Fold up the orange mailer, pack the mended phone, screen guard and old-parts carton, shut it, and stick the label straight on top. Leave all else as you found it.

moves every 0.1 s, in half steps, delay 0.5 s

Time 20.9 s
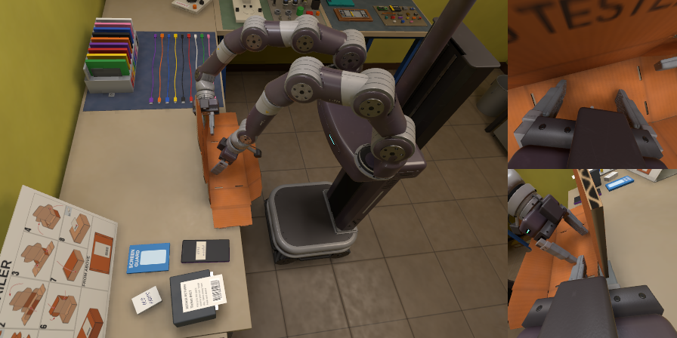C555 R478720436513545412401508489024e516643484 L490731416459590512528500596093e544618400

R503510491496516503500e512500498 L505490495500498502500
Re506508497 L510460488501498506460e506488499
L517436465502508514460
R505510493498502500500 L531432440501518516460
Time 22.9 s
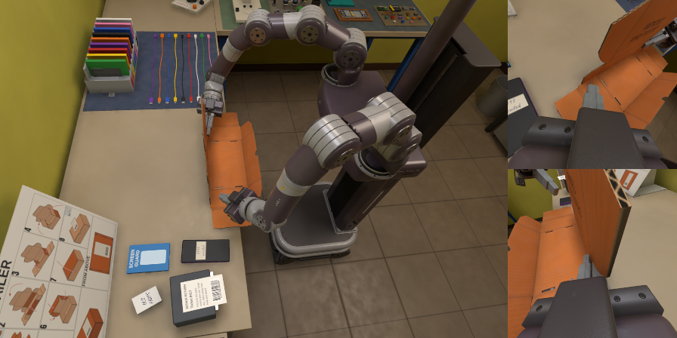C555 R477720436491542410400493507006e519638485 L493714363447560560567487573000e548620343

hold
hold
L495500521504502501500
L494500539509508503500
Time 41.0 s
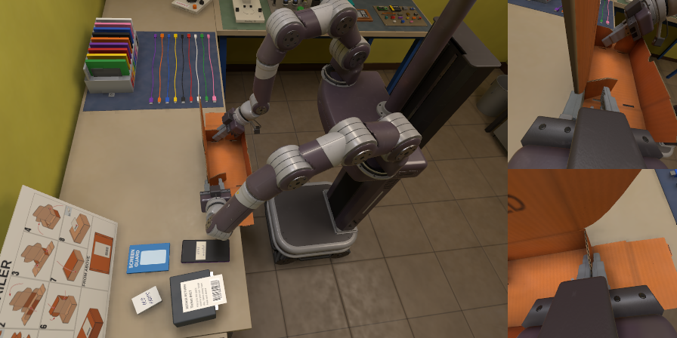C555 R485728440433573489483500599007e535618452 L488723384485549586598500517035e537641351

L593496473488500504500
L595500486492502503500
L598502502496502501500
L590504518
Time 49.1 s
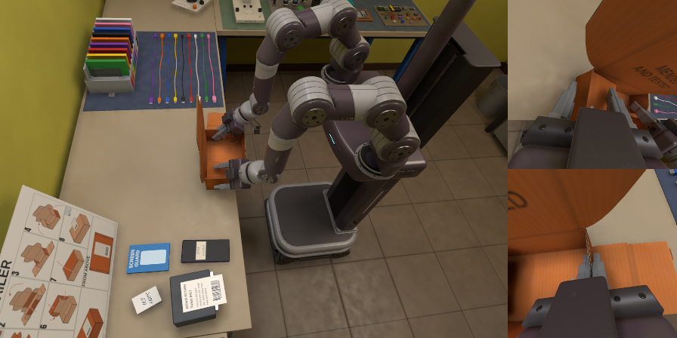C555 R485728441433574489484500599007e535618451 L489719389430567522491460591052e544612377

L504512497457500495500
L503510493473498496500
L502504489489498498487
L502502489
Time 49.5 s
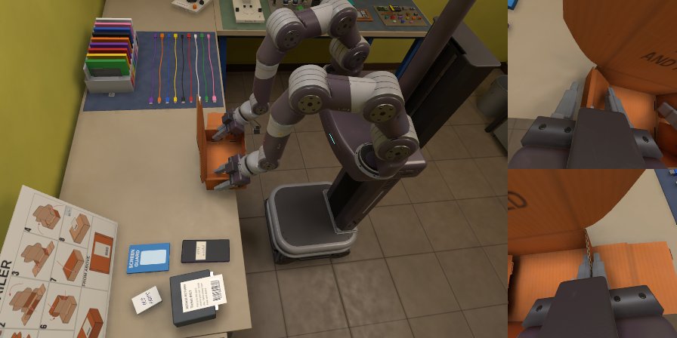C555 R485728440433574489484500599007e535618451 L489723388432574499489491599051e544613388

L503500491498500500481
L502500489
L502500486498498500490
L502500488498498500490
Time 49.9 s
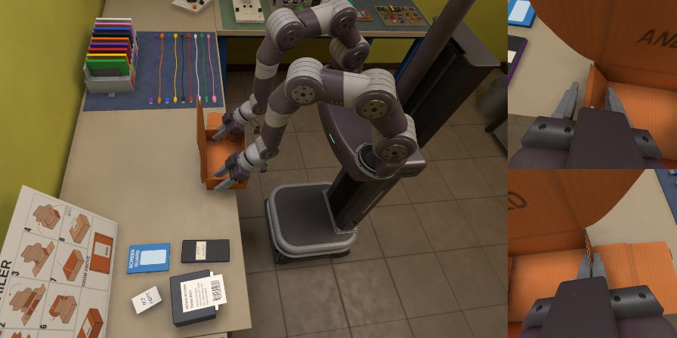C555 R485728440433574489484500599007e535618451 L490725388435574484489512599043e543615394

L503502491496498499490
L503502493496498499490
L501502496496498501492
L501502496496498501492
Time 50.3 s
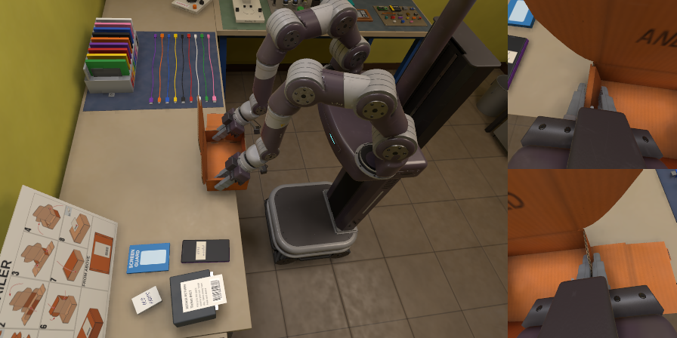C555 R485728440433574489483499598007e535618451 L490725387434574485490510599022e543615393

hold
L501506496494498499510
L503510493
L501512494
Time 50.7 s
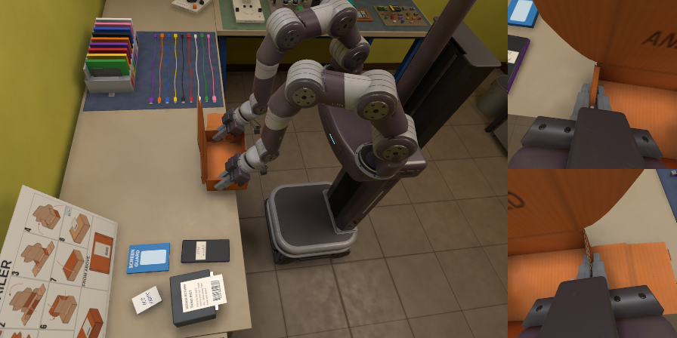C555 R485728440433574489483499598007e535618451 L490725386434574486490510599015e543615392

L503512495
L503512493498498500491
L503512493
L503516493
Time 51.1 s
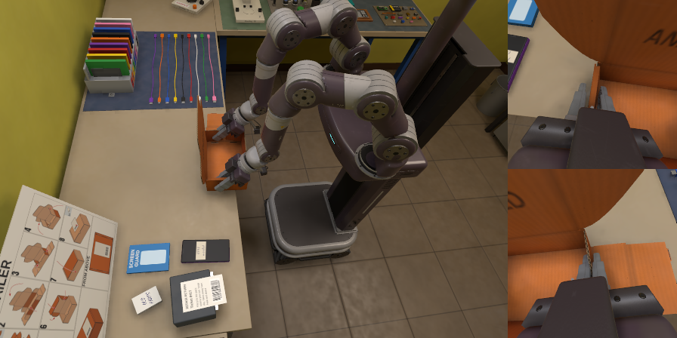C555 R485728440434574489483499599007e535618451 L490725386434574485490511599026e543616393

L503518493
hold
hold
L503518493
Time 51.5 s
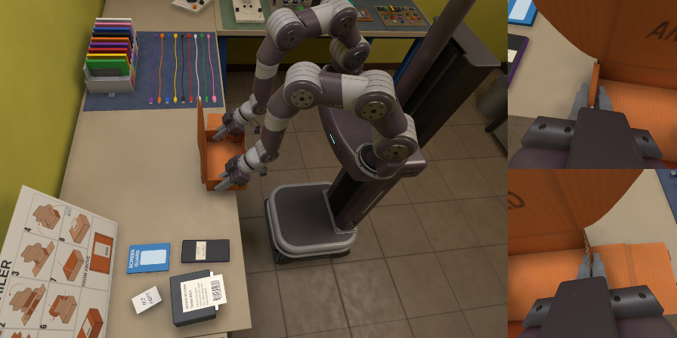C555 R485728440433574489483499599007e535618451 L490727386434574484489511599019e542617393

L503520491
L503522491
hold
L503522491
hold
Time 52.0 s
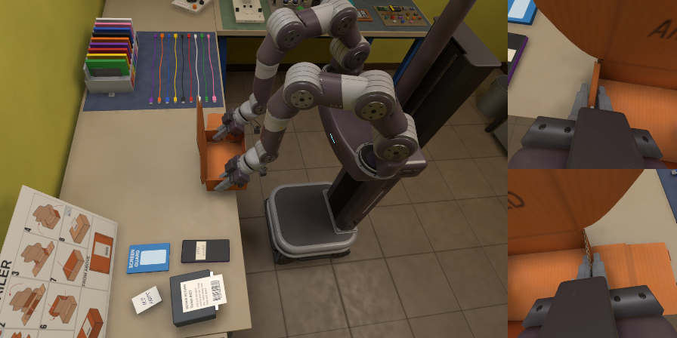C555 R485728440434574489483499598007e535618451 L490727386435574485489511599019e542617393

hold
L502522489
L504524489
L504526489
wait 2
L503508495496498503503
L502494500
L500484502
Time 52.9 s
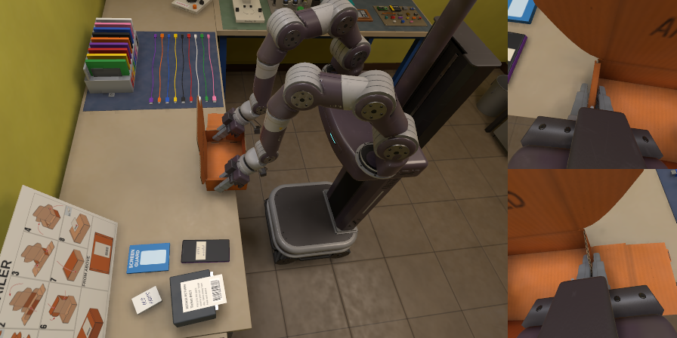C555 R485728440433574489483499598007e535618451 L490727386435575485490511599019e542617392

L500480502
L499486496
L501496492
L501500494
hold
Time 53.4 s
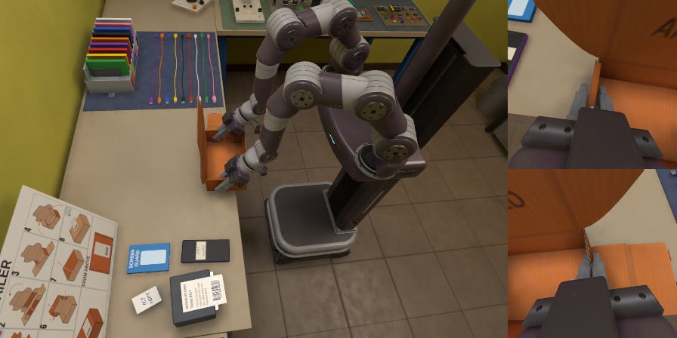C555 R485728440434574489483499599007e535618452 L490726386436575484489512599022e543616393

hold
L501500496498500500477
hold
hold
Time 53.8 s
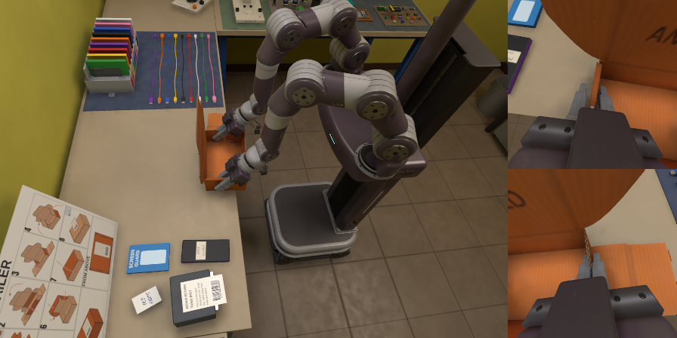C555 R485728440433574489483499599007e535618451 L490725385435574484489512599023e543615393

L501502496498498500500
hold
L501504494
L501508492494496501510
L501512492
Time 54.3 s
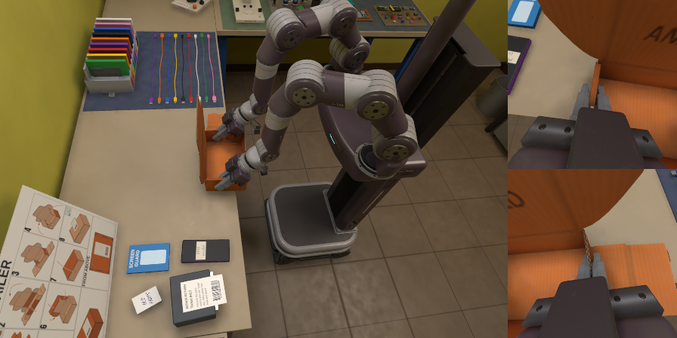C555 R485728440433573488483500598007e535618451 L490725386434574485490511599015e543615392

L501514494
L503512495496498499491
L503512495
L503514493
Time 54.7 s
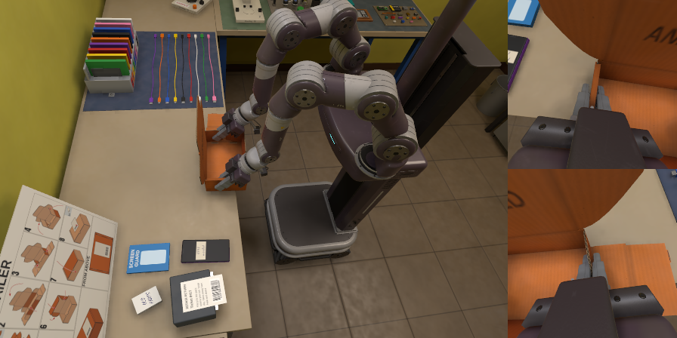C555 R485728440433573489483499598007e535618451 L490725385434574486490510599025e543615391

L503516495
hold
hold
hold
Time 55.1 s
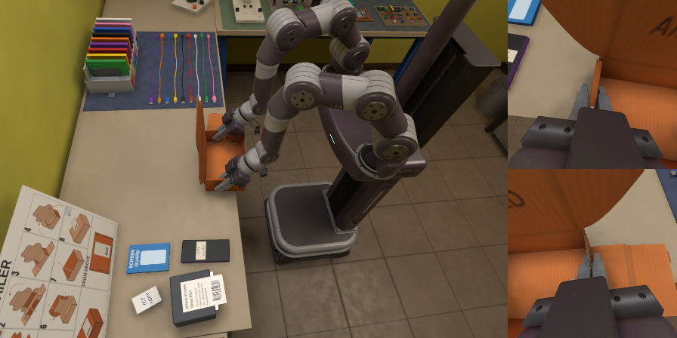C555 R485728440433574489483499598007e535618451 L490727385435574485490511599019e542617392

R500498500500500500500
hold
hold
hold
R502498500500500500500
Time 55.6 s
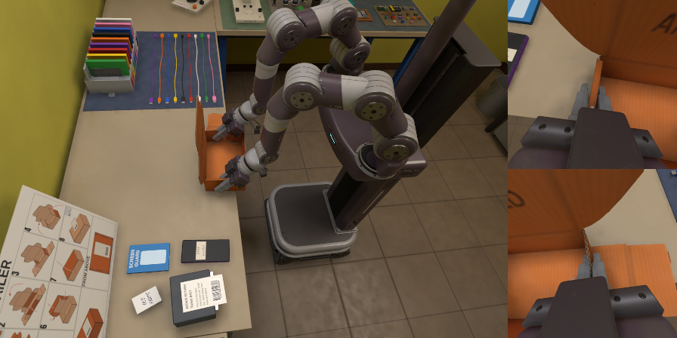C555 R485728440434574488482500598007e535618451 L490727385435574484489511599018e542617392

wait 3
R500498502500502502529 L494504501505502503503
R505494503 L488496504511506504500
R525468506 L488496504
R548440508 L496496501503502504478
R562426510
R563428512498500500500
R559440525494504499500 L500500500
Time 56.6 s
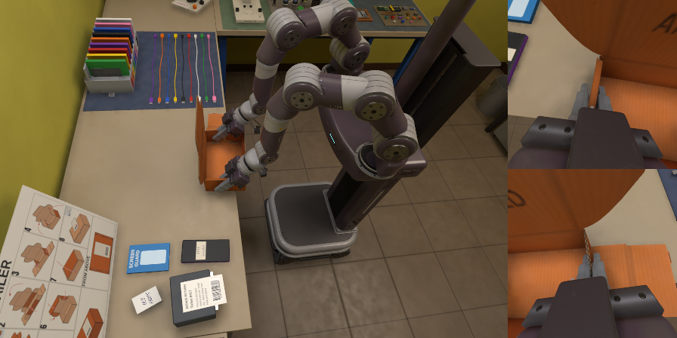C555 R485728440433574489483499598033e535618452 L490727386435575487491509599021e542617390

R552458544489506498500
R545482566483510497500
R541504578477512496464
R539526577479510495500
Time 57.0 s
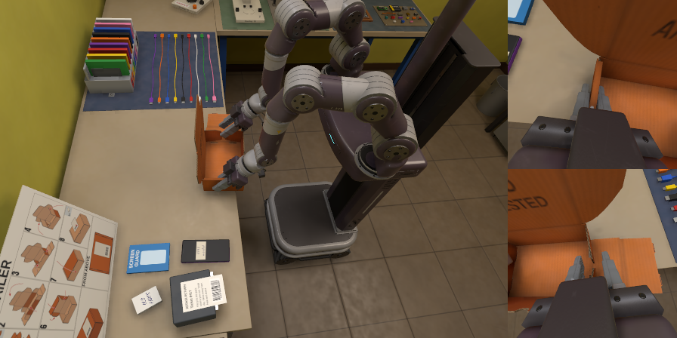C555 R495716442433573489483500599036e544603453 L489727386434575491493505600014e542617389

R542544568483506497500
R542558560486502498500
R539564552488502500500
R531572542
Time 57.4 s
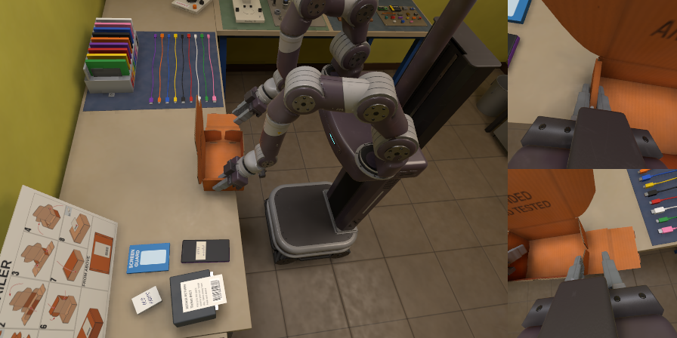C555 R506709453434573485488510599033e547598465 L489727386434575492493504600014e542617389

R521574529496500501500
R512548514
R507516505
hold
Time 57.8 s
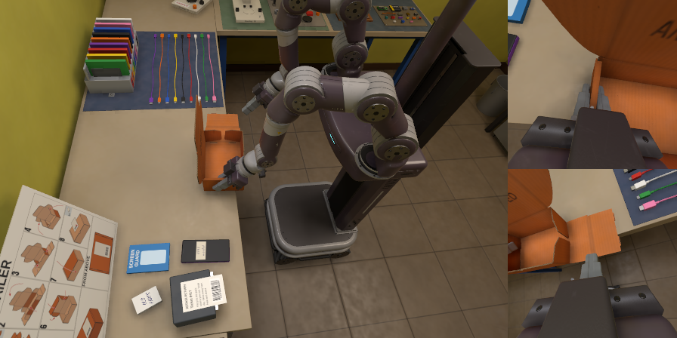C555 R514719468435573478492523597000e541612485 L489727386434575493493504600013e542617389

hold
hold
hold
R500498498
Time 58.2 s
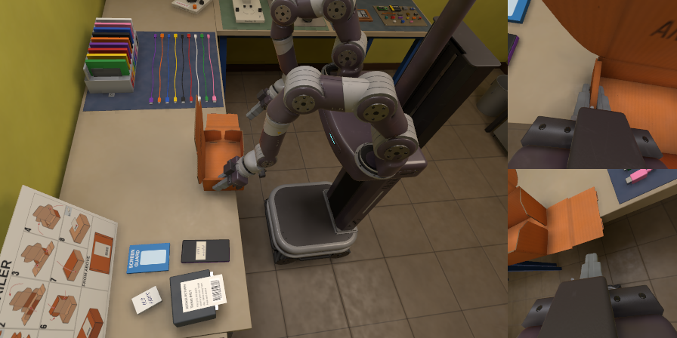C555 R517732473434571476492526596000e539624493 L488727386434575493493504600013e542617389

hold
R500498498
hold
hold
hold
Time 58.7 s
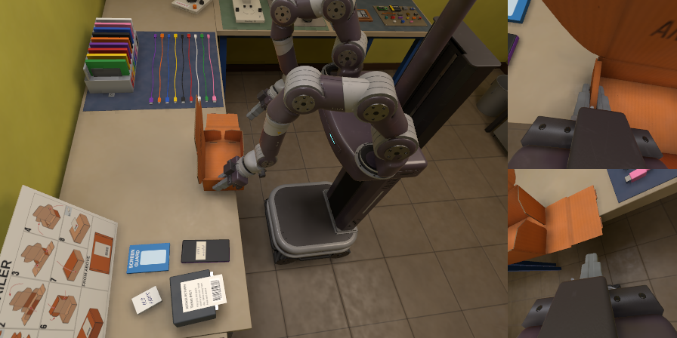C555 R517732473435572476492525596000e539624493 L489727386434575493493504600013e542617389

R473526498
R445552499
R437560498
R445550497498500498500
R467494499489500498500
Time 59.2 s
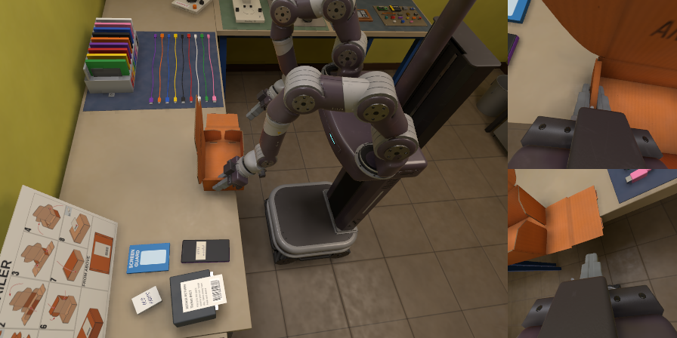C555 R517731473435572476492525596000e539624492 L489727386434575493493504600013e542617389

R490434504482500499500
R501404496475500498500
R501398484469500499500
R498398466467500499500
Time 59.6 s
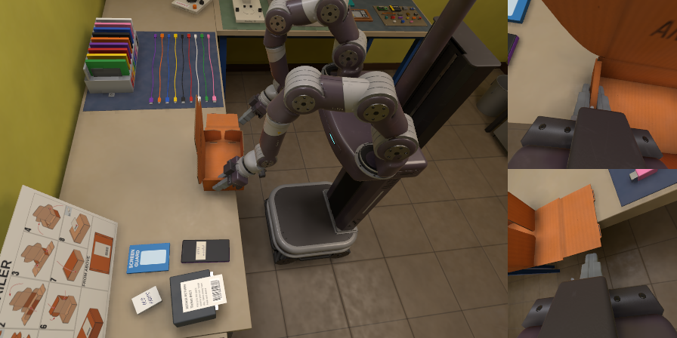C555 R506742472435572475492526596000e533634489 L488727386434575493493504600013e542617389

R496400450467500499500
R481408436478500500500
R465420425488500500500
R450440415
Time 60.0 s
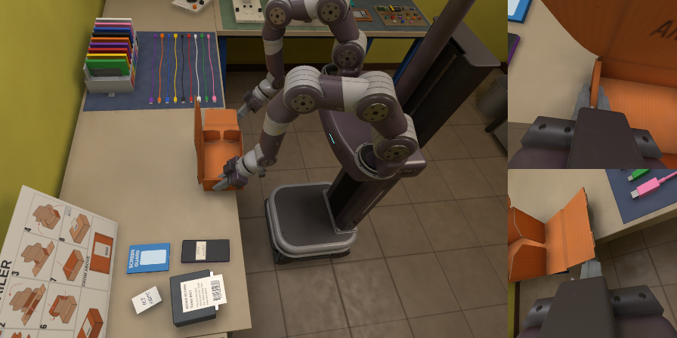C555 R504729471436569465493539592000e537619494 L489727386434574491491504600013e542617390

R444458416
R463478447
R487490480
hold
